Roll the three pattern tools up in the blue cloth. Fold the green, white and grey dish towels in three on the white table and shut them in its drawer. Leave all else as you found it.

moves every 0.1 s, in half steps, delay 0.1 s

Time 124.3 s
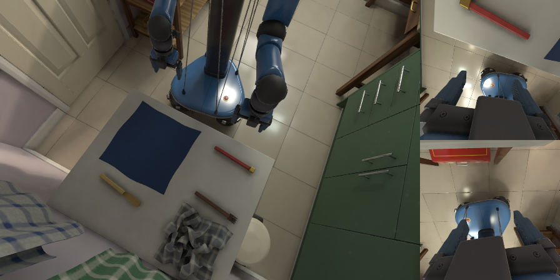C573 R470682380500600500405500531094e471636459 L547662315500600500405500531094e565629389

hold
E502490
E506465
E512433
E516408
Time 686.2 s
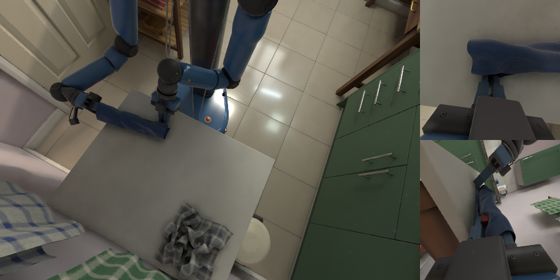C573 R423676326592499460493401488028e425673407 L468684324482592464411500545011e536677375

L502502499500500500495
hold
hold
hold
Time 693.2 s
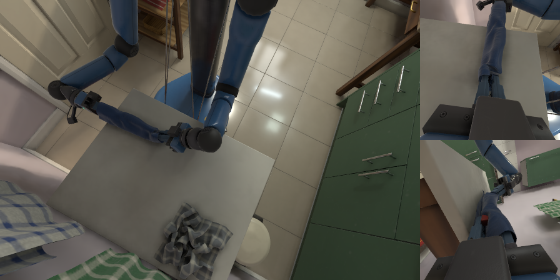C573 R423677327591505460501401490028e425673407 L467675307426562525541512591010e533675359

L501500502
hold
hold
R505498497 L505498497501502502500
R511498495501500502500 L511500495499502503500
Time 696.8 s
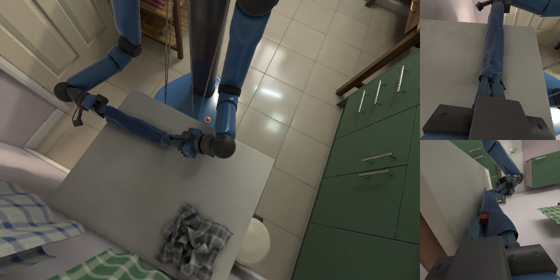C573 R430677323591509459506401492034e428674408 L476675302423559525541517590010e535675359

R468500516505504497500
R466500517504504498500
R464500518504504498500
R462500519505504497500
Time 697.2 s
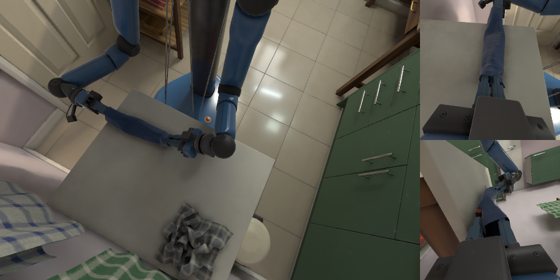C573 R422677327590509457504401489034e426674409 L476675302423559525541517590010e535675359

R461500520505504497500
R463500521505504497500
R470500517504504498500
R479500511504502498500
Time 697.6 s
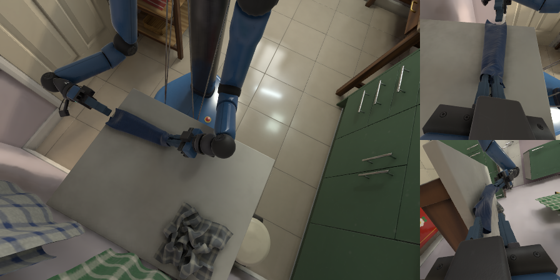C573 R415677331589509454502401485034e424674409 L476675302423559525541517590010e535675359

hold
R498500501
hold
hold
R504500509499504498500
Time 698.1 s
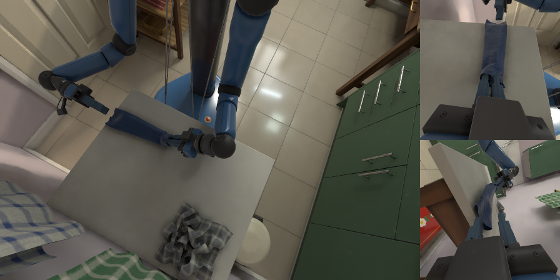C573 R412677332588509454501401484034e423673409 L476675302423559525541517590010e535675359

R510502520499508498497
R515506530496512497500
R519508538496514496500
R517506534497514495500
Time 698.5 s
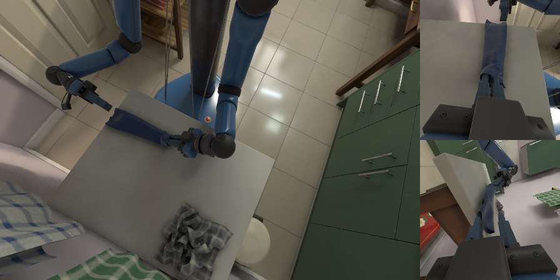C573 R415678337585506447498401485034e428675414 L476675302423559525541517590010e535675359

R513504522498510496500
R506502513
R502500504499500498500
hold
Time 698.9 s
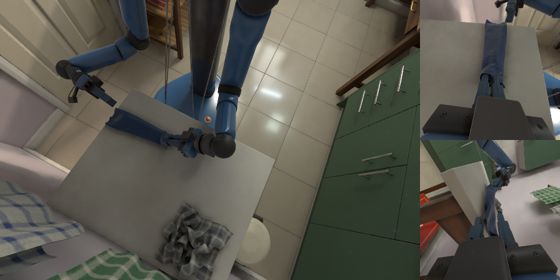C573 R417679342581504442495401487031e435676420 L476675302423559525541517590010e535675359

hold
hold
hold
R499500498507500496503
R498502496513500491508
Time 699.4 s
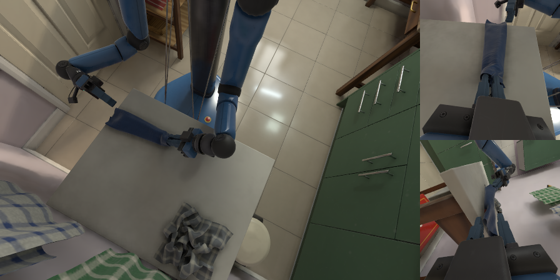C573 R417679341582504442494401486031e435676420 L476675302423559525541517590010e535675359

R497502495521498488500
R496502493528498484515
R496502493529500481500
R496502493530500480506
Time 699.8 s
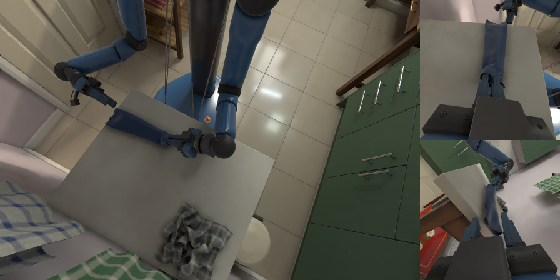C573 R416680340583505444484406469046e433676419 L476675302423559525541517590010e535675359

R496500493531498482500
R495500494530498483506
R495502494529500481500
R496502493529500481506
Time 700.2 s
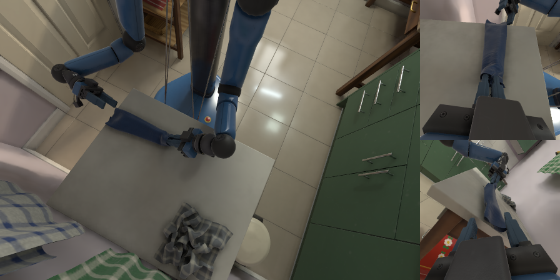C573 R415680338584506446472419448057e431676417 L476675302423559525541517590010e535675359

R496502493529500481500
R496502493531498482506
R496502493531498482500
R496500491529500481506
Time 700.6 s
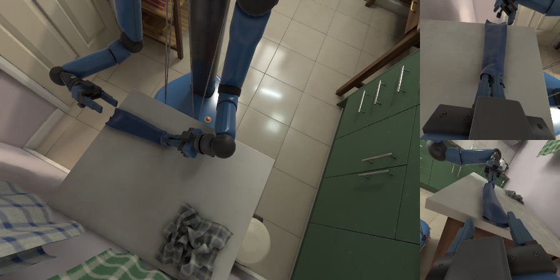C573 R414680337585506447463436433069e429675415 L476675302423559525541517590010e535675359

R496500493529500481500
R496500493530500483507
R496502493530498483500
R496502493529498481506
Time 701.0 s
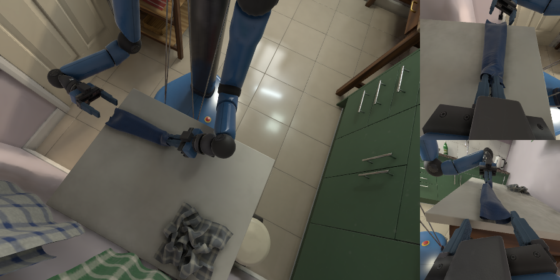C573 R413681335586506449455462419082e427675413 L476675302423559525541517590010e535675359

R496500493529500481500
R496500493529500481506
R498500492529498481500
R503500492528498484500
